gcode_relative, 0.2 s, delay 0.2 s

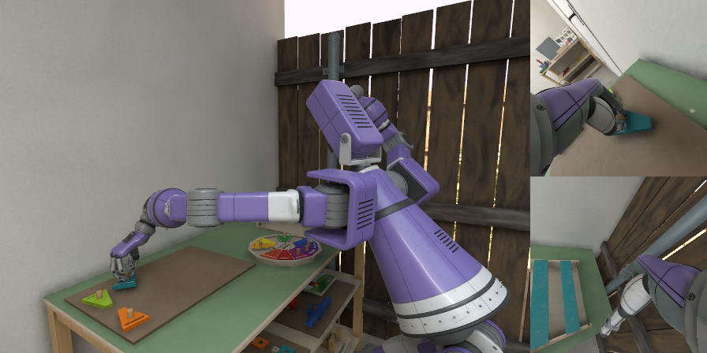R 474 -409 436, 0 0 -100, 87 -50 0, 96, tips 15 -12 123, 21 106 124, 4 106 125, -13 107 122. L 587 548 45, 0 0 -100, 3 -100 0, 7, tips 15 -35 124, 24 -58 126, 6 -56 125, -10 -40 64. Base. Camera -342 800 469, 74 -66 -14, -67 -74 -2

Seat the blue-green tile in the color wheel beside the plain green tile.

T2 G91 G1 X-5.9 Y-35.1 Z17.7 A0.2 B0.5 C-11.9 S0.0
